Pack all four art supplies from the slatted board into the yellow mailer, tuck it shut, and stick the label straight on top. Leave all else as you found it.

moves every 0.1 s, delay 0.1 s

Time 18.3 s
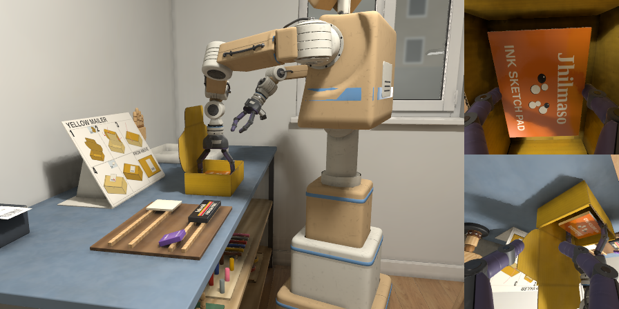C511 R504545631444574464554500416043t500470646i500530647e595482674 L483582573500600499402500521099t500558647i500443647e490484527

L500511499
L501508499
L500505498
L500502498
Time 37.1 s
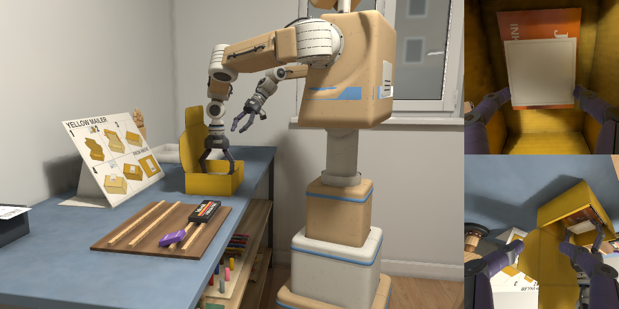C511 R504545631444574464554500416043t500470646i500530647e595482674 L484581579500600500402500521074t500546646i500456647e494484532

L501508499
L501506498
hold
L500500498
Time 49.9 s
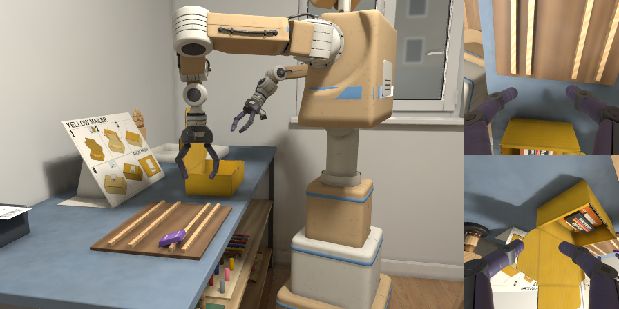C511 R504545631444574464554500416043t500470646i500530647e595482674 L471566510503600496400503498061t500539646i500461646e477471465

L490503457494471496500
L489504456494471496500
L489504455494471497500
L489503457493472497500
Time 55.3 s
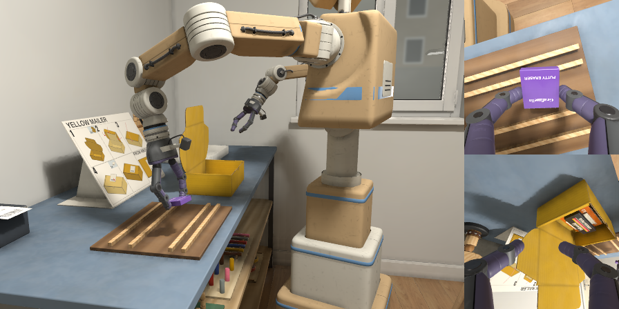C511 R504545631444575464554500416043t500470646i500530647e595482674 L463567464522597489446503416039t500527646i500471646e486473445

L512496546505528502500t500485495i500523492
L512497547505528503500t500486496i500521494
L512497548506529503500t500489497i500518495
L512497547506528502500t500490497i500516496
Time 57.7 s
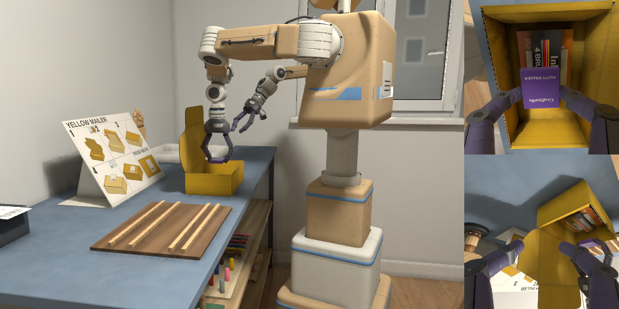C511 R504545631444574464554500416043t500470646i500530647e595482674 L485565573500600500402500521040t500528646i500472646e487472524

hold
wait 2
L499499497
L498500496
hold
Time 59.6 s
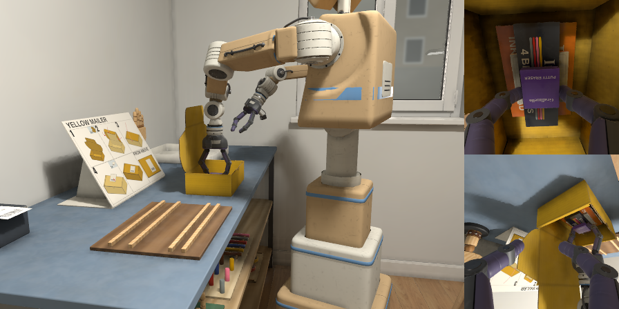C511 R504545631444574464554500416043t500470646i500530647e595482674 L482580575500600500402500521040t500528646i500471646e491482528

Lt500493498i500511497
L501498498t500497499i500504499
L501497498t500501500i500499500
L501496498t500503500i500497500
L502490498t500504500i500496500
L502482496
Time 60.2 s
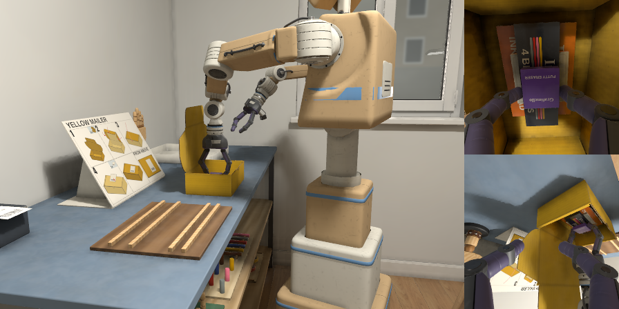C511 R504545631444574464554500416043t500470646i500530647e595482674 L483579575500600500402499521045t500530646i500469647e490481528

L502471490t500502500i500499500
L501462484501499499500
L498459478505494496500
L495462474510489492500e474480447
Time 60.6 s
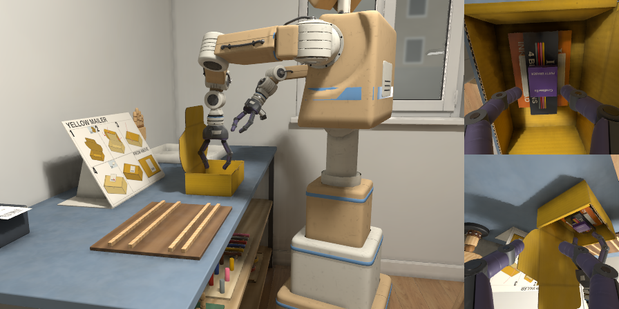C511 R504545631444574464554500416043t500470646i500530647e595482674 L483567571500600502402499520049t500533646i500467647e483473518

L493469474517482488500
L492477476522477484500
L491482477524474483500
L490482476525473482500
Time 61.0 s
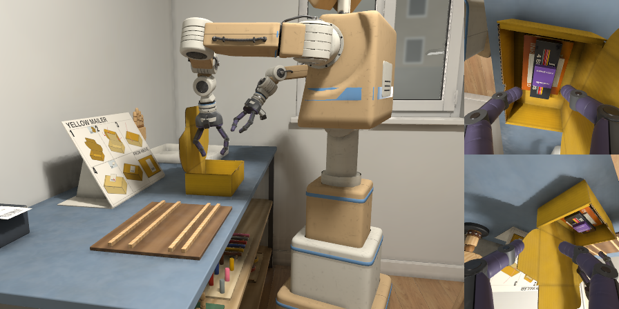C511 R504545631444574464554500416043t500470646i500530647e595482674 L480555562512595529401515495049t500533646i500467647e475473486

L490483476526473482500
R501499498 L490483476527472482500
R502502490500497500500 L491484477527473483500
R503504480500493500500 L491484478526473483500
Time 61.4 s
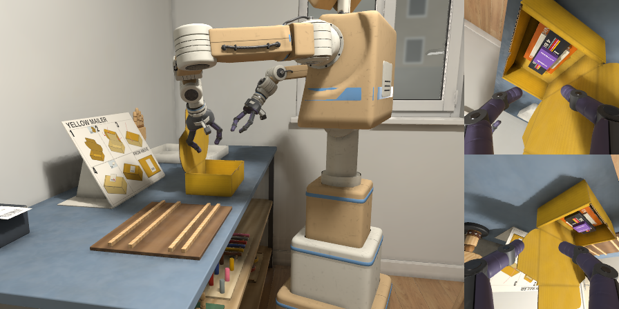C511 R504545630444574464554500416043t500470646i500530647e595483674 L476548554514574566416544469049t500533646i500468647e482483452

R503508468501488499500 L491484479526473483500e532510450
R503511458501485499500 L492485480526473484500
R504513449501482499500 L492487483526473484500
R506515443501480499500 L491489486525474483500
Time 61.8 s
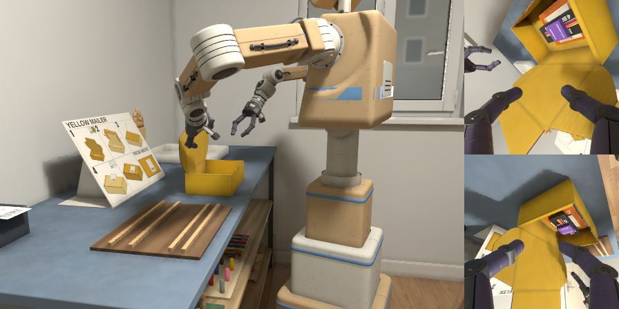C511 R505549616452575455568500427043t500470646i500530647e586485670 L472541546498544590443573463049t500533646i500468647e495486435

R505516439501478499500 L489489489521478478500
R503516441500480500500 L488490494515485473500
R500517440500485500500 L485492500509493466500
R496518441500492500500e465512465 L485494505506500462500
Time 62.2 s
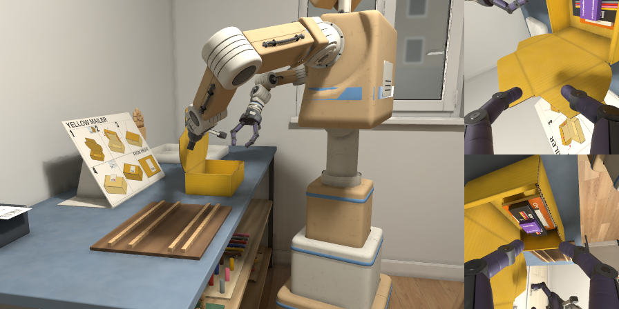C511 R507556593466576445585500448043t500470646i500530647e575489662 L467537543483525595476593471049t500533646i500468647e498488432

R492518443500497500500 L484496509504503463500
R491518446 L485498511503503465500
R492515453 L487498510502503469500
R494512461 L490497508501502475500
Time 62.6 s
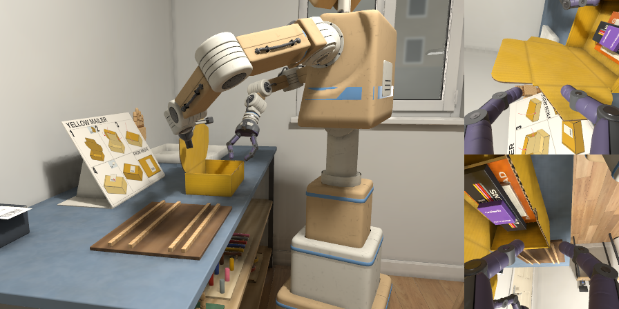C511 R503565566471577442589499455043t500470646i500530647e560496643 L460536546500523597531592478049t500533646i500468647e492491439

R496508472 L494498506501501483500
R497504482 L497498504500501489500
R499501492 L500499503
L501498501500500499500
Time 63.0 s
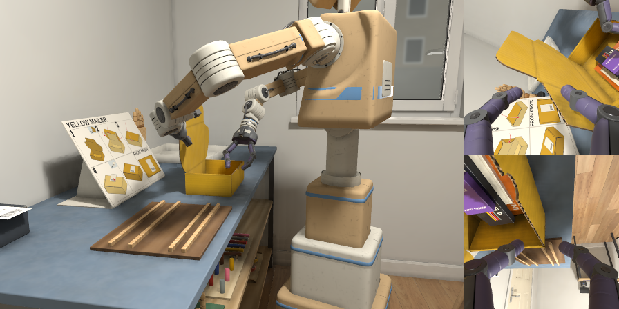C511 R501568556471577443589500454043t500470646i500530647e557499636 L457535548507521597551583478049t500533646i500468647e490492443

hold
hold
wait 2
L502498502
hold
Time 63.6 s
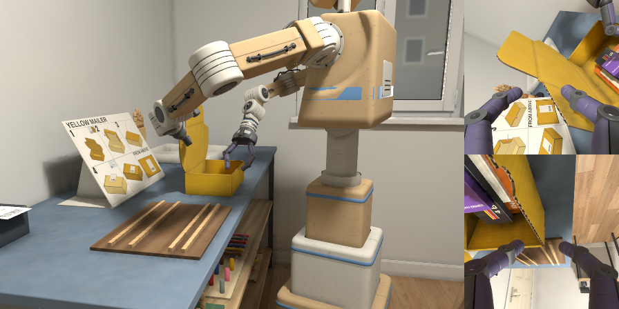C511 R501568556471577443589500454043t500470646i500530647e557499636 L457535549507521598551583478049t500533646i500468647e490492443

L502498502
hold
hold
R502507500 L504499508t500498500i500503500
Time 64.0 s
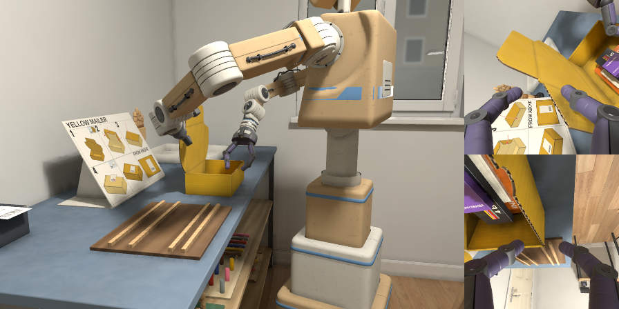C511 R501568556471577443589500454043t500470646i500530647e557499636 L457535549507521598551583478049t500533646i500468647e490493443

R503515500 L505498515t500496499i500505499
R505518500500499500500 L506498519t500499500i500501500
R506514500 L506498519t500494499i500507499
R508507499 L506499518t500500501i500499500e493502512
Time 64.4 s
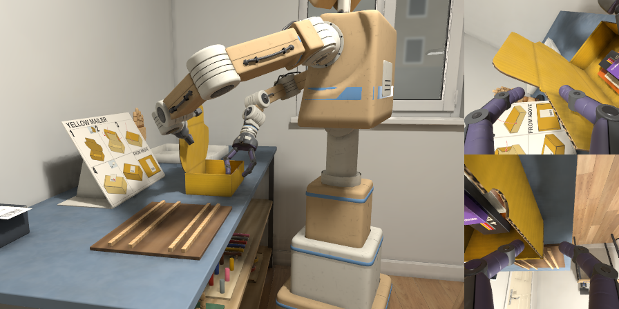C511 R502575555471577442589500455043t500470646i500530647e558502634 L459535556507521598551583478043t500530646i500471646e488494447

R509502499 L505498516t500501500
R507500499 L504497510500500506500i500497501
L504497504501501513500t500501500
L503497501501502521500
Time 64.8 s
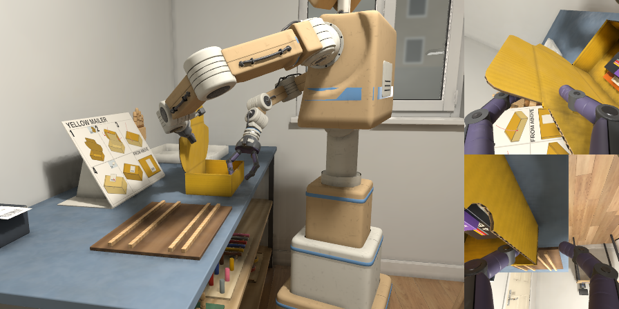C511 R504576555471577443589500455043t500470646i500530647e559504635 L460535560506521598544587479044t500531646i500470647e487494449

L504497500501502526500
L507496499500498530500
L510497499499494532500
L510498499498492533500
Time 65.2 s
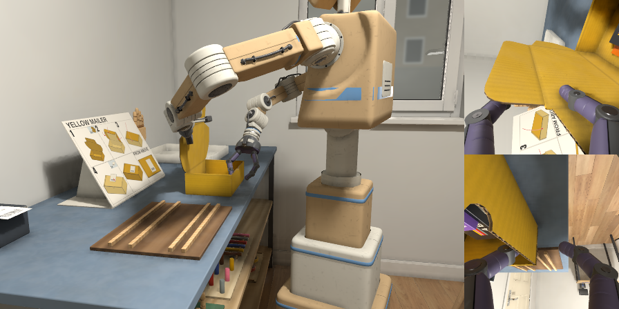C511 R504576555471577443589500455044t500468646i500530647e559504635 L462535560496522598507597479045t500531646i500470647e488494446

L509499500496493535500
Rt500503500 L509500500494494536500
Rt500505500 L509501501493494536500
Rt500506499 L508502501491495536500i500501499e500507504
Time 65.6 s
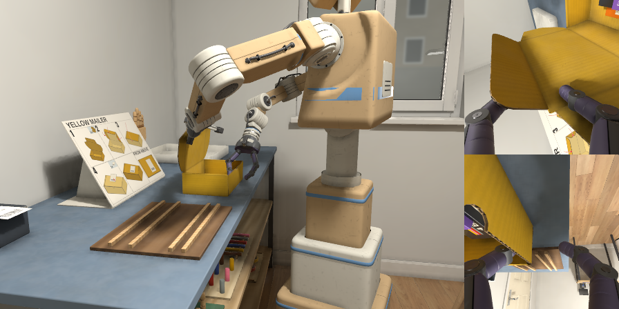C511 R504576555471577443589500455048t500465647i500530647e558504635 L465535560479522595469591472044t500530646i500469647e490495444

Rt500507499 L508503502489496535500
R503499500t500508499 L508504503488497535500
Rt500508498 L508506503487497534500
Rt500508498 L507508502486498534500t500505501i500501500
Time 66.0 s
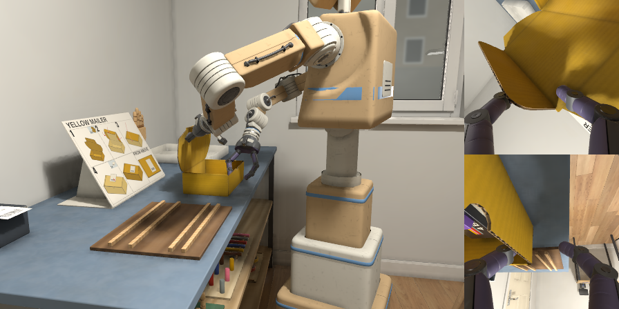C511 R504576555471577443589500455046t500467647i500530647e558503635 L467537560461522589431558456040t500526645i500470646e491500446

Rt500508498 L506509502485498532500t500506501
L505509502485498529500t500507501
Rt500507499 L504508502486498525500i500502500
Rt500507499 L504506501489499520500t500505501e500512512
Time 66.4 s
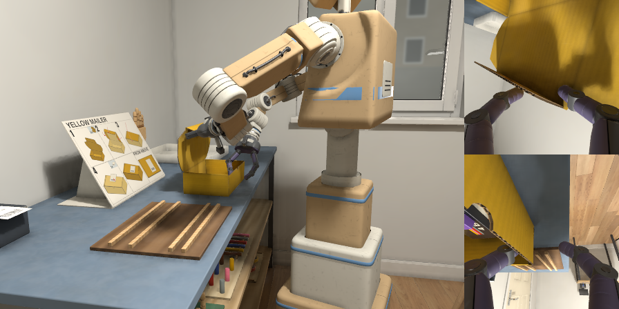C511 R504576555471577443589500455044t500469646i500530647e558503635 L468540561451521584418520447045t500530646i500469646e491506449

Rt500507499 L503504501492499513500t500502500e500508509
L502503501496500507500t500499500i500503500e500505506
L502501501498500503500t500493498i500509498
Rt500504499 L502500501t500488497i500516496
